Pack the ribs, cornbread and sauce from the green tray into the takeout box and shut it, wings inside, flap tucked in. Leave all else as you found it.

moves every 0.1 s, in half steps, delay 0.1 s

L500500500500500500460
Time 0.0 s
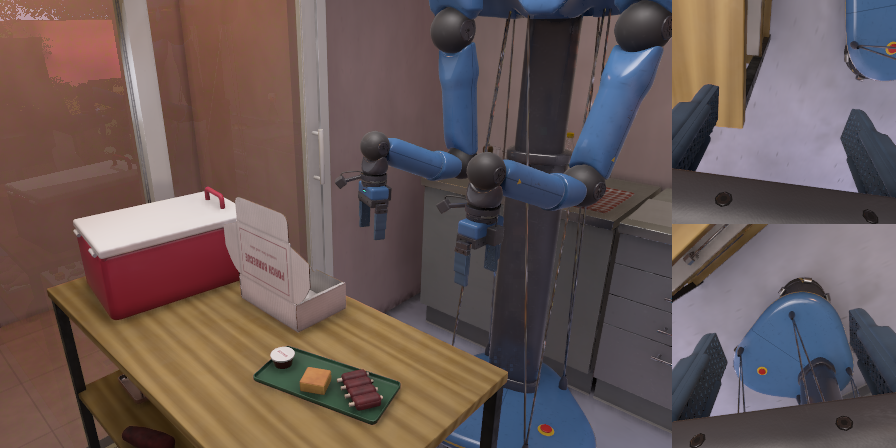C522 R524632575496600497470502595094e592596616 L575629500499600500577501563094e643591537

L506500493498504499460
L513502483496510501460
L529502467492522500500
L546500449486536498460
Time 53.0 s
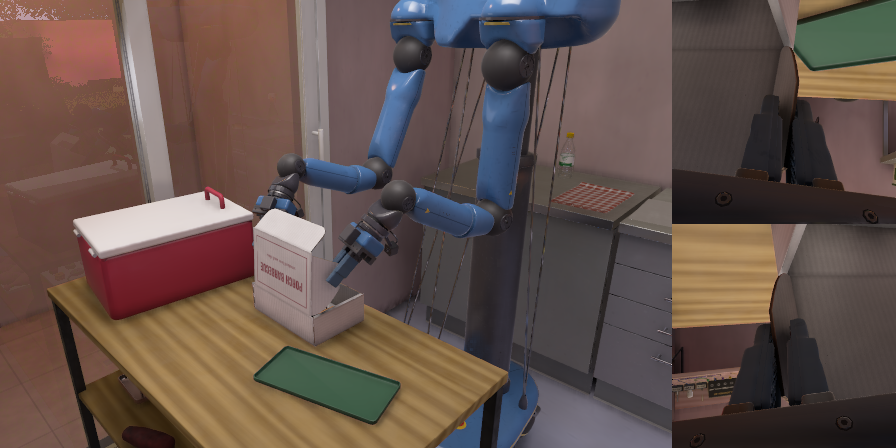C522 R453630547466571438587500451012e533608632 L496629499435570472540500408011e598615554

R480496496498478499540 L494500484502522501540
R479494494495476494540 L492494479505524504540
R484478499486494483538 L499476483519506514538
R491460510474518469500 L509460490533482522500
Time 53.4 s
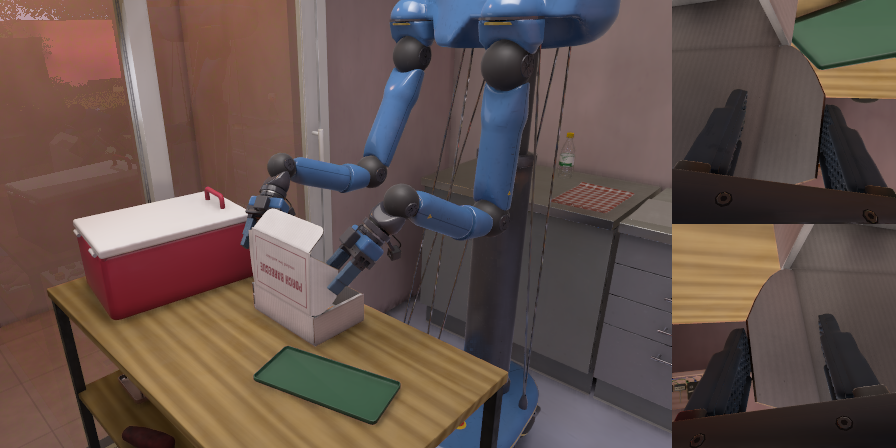C522 R449629546477569432593495464063e526605631 L494628495430569484527505404069e595615551

R491452516468532459500 L514452488542468527500
R482452518468536455500 L515452479548464529500
R472460502468536455500 L500460473550464527500
R468472482469538455500 L480472469549462525500
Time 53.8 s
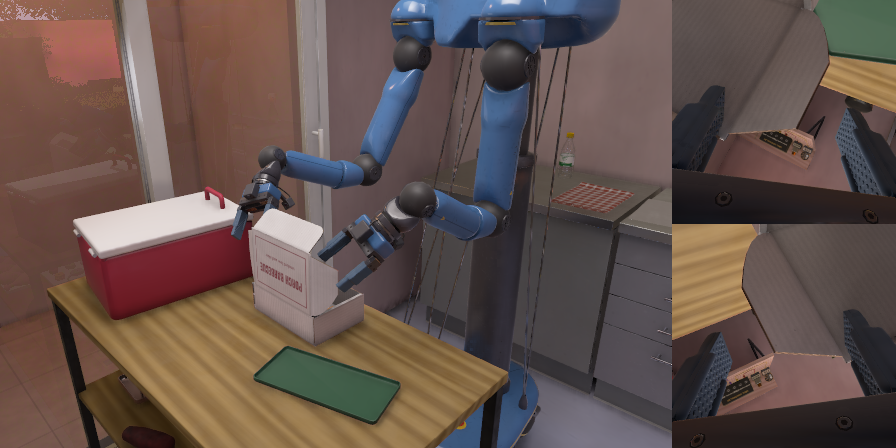C522 R446618549479558421575458449086e523605634 L497618492420558488543542420086e595615551

R476486462471538456500 L458486479545462524500
R489496447472536460500 L445496494543464523500
R497498455478528468500 L456498501534472520500
R499494475483518478500 L474494503523482515500
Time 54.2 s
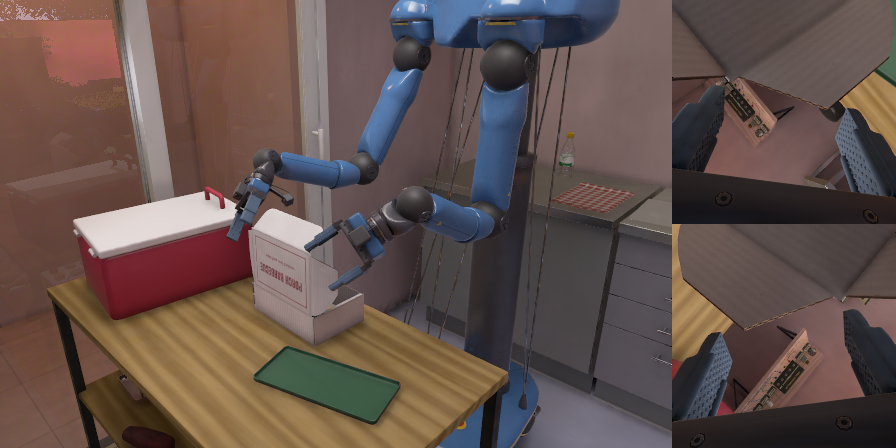C522 R441616541475549417545430445086e522604632 L489616488415550484551570450086e593615549

R501494490491510489500 L491494503512490508500
L498498501
hold
hold
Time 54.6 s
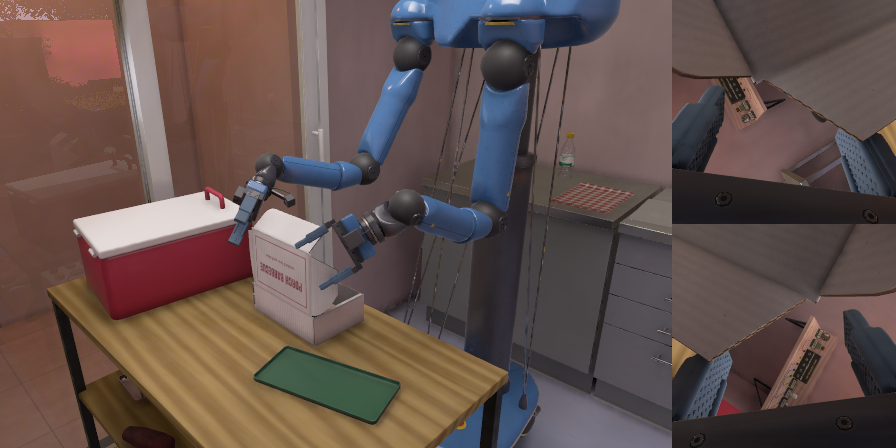C522 R441615538472546415532421447086e523603630 L485615489413545481549579463086e593615549

R511502499 L503500509500498500500
R523502501500504500500 L509502519501496498500
R530502505502510499500 L511502526501490496500
R529500507504516499489 L510502528501484496489
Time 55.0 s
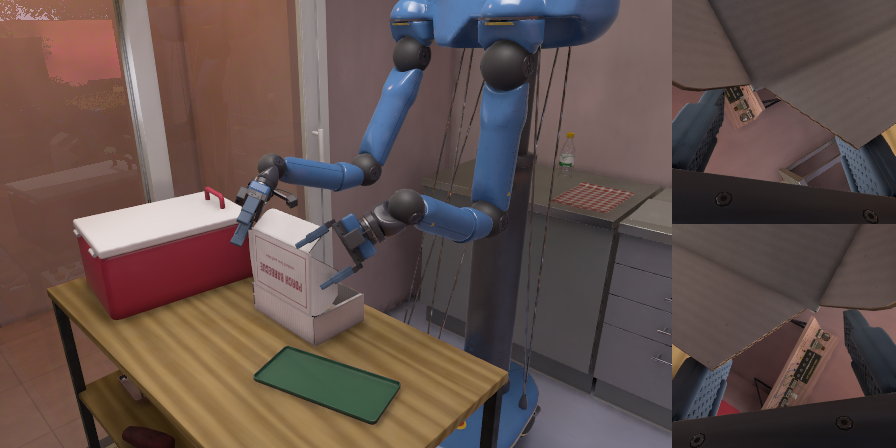C522 R444616538470546416531422446086e527606632 L486616491414547479551578465086e596615552

R530502503507520498500 L506502529502480494500
R530504498507520496500 L502502530503480490500
R529504494511522493500 L498504529504480487500
R528506492515522492500 L496504526506480485500
